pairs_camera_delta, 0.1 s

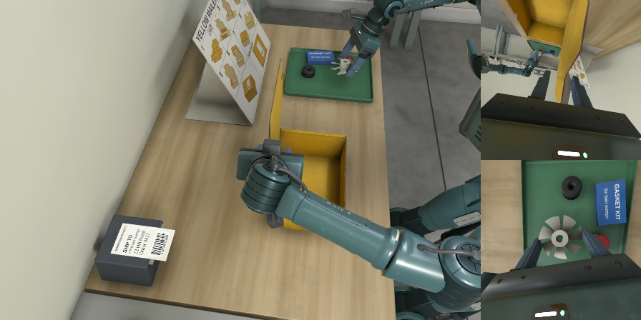R 316 -285 1456, -40 66 63, -9 -71 69, 78. L 64 -14 936, 13 -27 95, -99 -11 10, 40. Base. Camera 909, 0 -70 -72

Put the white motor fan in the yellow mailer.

R: position x=-21 y=+23 z=-52 rotation rx=+0.0 ry=+1.5 rz=+1.4 grip=-18 | L: position x=-1 y=+0 z=+0 | base forward=+0 left=+0 turn_left=+0.0
